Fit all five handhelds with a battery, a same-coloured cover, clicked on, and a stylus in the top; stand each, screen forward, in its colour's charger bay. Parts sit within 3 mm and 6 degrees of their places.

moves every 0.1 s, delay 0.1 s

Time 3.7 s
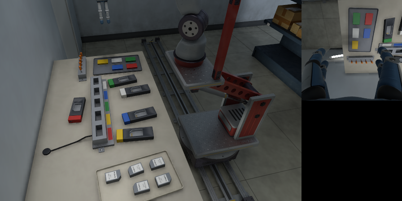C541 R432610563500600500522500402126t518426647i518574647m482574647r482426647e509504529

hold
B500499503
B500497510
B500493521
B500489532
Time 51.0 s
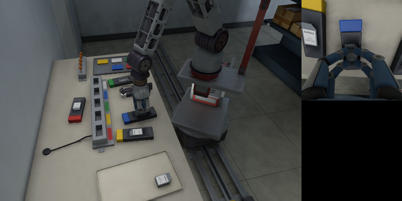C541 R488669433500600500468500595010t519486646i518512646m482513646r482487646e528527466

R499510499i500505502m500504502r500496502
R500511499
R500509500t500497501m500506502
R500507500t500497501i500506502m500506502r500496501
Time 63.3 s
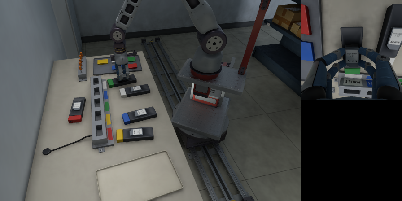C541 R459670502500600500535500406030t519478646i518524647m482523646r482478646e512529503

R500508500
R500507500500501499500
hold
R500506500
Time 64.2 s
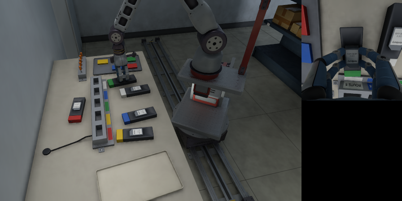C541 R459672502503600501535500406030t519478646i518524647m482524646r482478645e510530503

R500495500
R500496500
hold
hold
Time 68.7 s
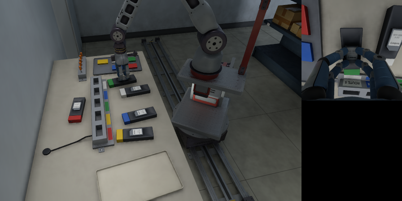C541 R460670502500600499536499407016t519485647i518516647m482516647r482485647e512529503

R502490510500501500500t500492500i500508500m500508500r500492500
R506488524500503500500t500490500i500510500m500511500r500489500
R510491539501505500500t500489500i500511500m500512500r500488500
R513494552501508500500t500489500i500512500m500512500r500488500
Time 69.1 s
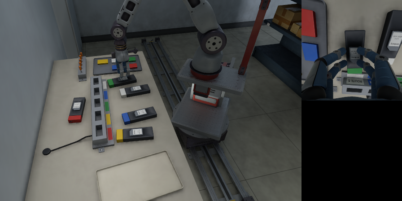C541 R461667507500600499535499406029t519477647i518522647m482522647r482478647e515527506

R514498556500509500500t500489500i500512500m500512500r500488500
R513501556500509500500t500491500i500510500m500510500r500490500
R512505550501508500500
R509508537501506500500
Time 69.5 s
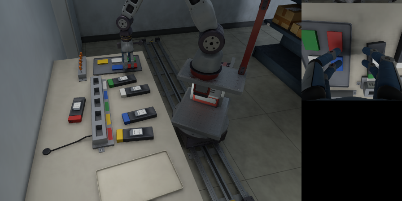C541 R466666529500600499523499403056t519464647i518536647m482536647r482464647e519525517

R507510524501504500500
R503510513
R501507505
R500503501
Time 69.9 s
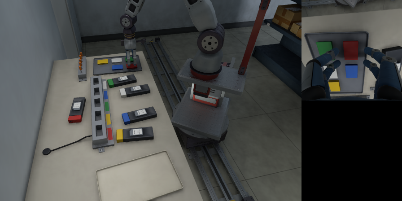C541 R469670541500600500517500401061t519461647i518539647m482539647r482461647e518527524

hold
hold
R500510500
R499519500
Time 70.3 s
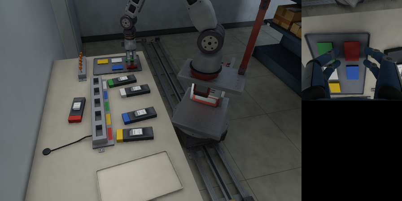C541 R469670541500600500517501401061t519461647i518539647m482539647r482461647e517527524

R499521500
R500514500
R500508500
hold
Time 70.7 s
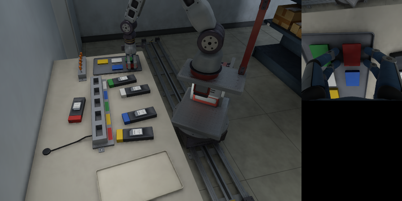C541 R469678541500600500517501401061t519461647i518539647m482539647r482461647e512532526

hold
Rt500504500i500496500m500496500r500504500
Rt500505500i500495500m500495500r500505500
Rt500505500
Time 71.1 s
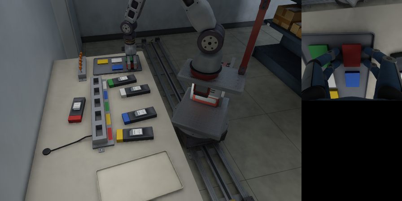C541 R469678541500600500517500401059t519463647i518538647m482538647r482462647e512532526

R500502500500501499500t500505500i500495500m500495500r500505500
Rt500505500i500495500m500495500r500505500
R500501500500500500500t500505500i500495500m500495500r500505500
Rt500505500i500495500m500495500r500505500
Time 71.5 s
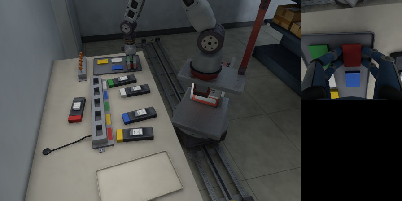C541 R468678541500600500516500401046t519470647i518532647m482533647r482467647e512532526

Rt500505500i500495500m500495500r500505500
Rt500500499i500499500m500495500r500505500
Rm500500499r500505500
Rt500505499i500495499m500495499r500505499
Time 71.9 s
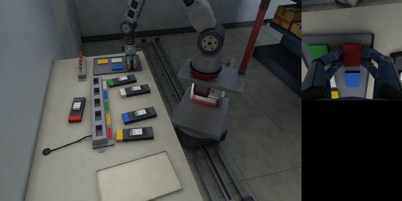C541 R468678541500600500517500401045t519471647i518532647m482531647r482470647e512532526

Rt500513497i500484496m500485496r500515496
Rt500520494i500474492m500474492r500524492
Rt500520494i500471491m500472491r500526491
R500496500
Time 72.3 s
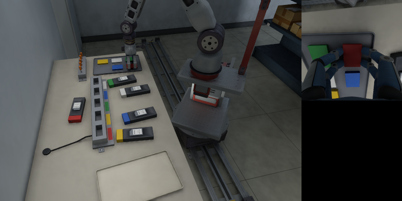C541 R469678541500600500516500401041t519473646i518531646m482530646r482472646e512532526

R500487500
R496477492500496500500
R487469479500490500500
R477471464500484500500
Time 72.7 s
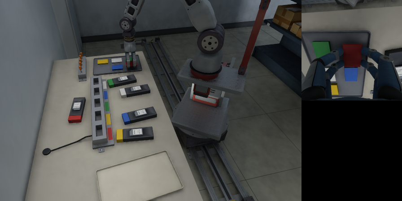C541 R467671539500600500520500402041t519473646i518530646m482530646r482472646e515529524

R469481451500479500500
R464491443500476500500
R463496441500474500500
R463497441499472500500
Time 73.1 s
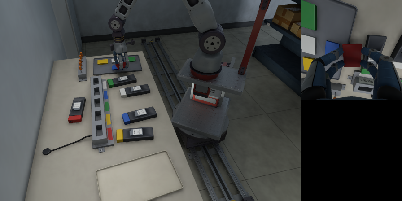C541 R454664518500600501549501413041t519473646i518530646m482530646r482473646e515527513

R463498440499471500500
R462497440499471500500
R462497440500470500500
R463498441500471500500
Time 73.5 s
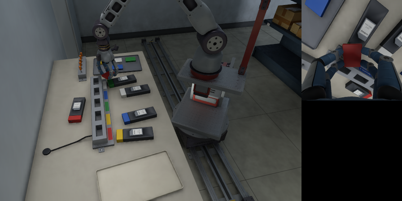C541 R439663493501600500581500441041t519473646i518530646m482530646r482473646e507533500

R463498441499471500500
R463498441499473500500
R463499441499474501500
R463502442499477501500
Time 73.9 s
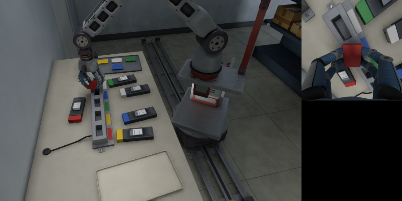C541 R423662467501600501598499479041t519473646i518530646m482530646r482473646e499542487

R465506445499480501500
R471511455500485500500
R480516469500490500500
R489516483
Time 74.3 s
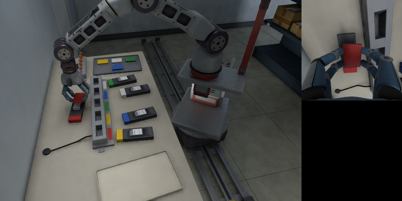C541 R410666445501600501600499507041t519473646i518530646m482530646r482473646e489561473

R496512493499499501500
R499506499
R500503500
hold
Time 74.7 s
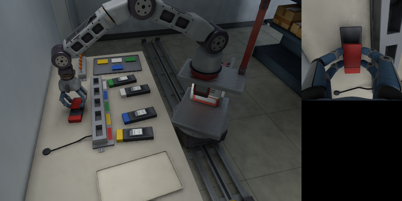C541 R408670443500600500600500508041t519473646i518530646m482530646r482473646e488563472

R500500500
hold
R499501500500499500500
R499505499500498500500
R499508499
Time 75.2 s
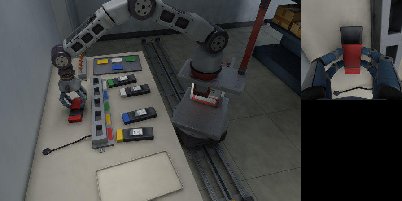C541 R408670443500600500600500508041t519473646i518530646m482530646r482473646e487563472

R500508500
R500507500
R500505500
hold
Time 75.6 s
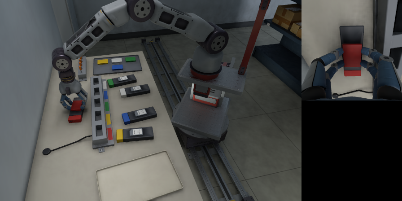C541 R408673443500600500600500509041t519473646i518530646m482530646r482473646e487565472

hold
Rt500515495i500479494m500479494r500519494
R500500500t500505499i500493499m500493499r500507499
Rt500499500i500500501m500500501r500500501
Ri500501500m500501500r500499500
Rt500499500
R500500500i500500499m500500499r500500499
R501494500t500497500i500502500m500502500r500498500
R501489500500500501500t500497500i500503500m500503500r500497500
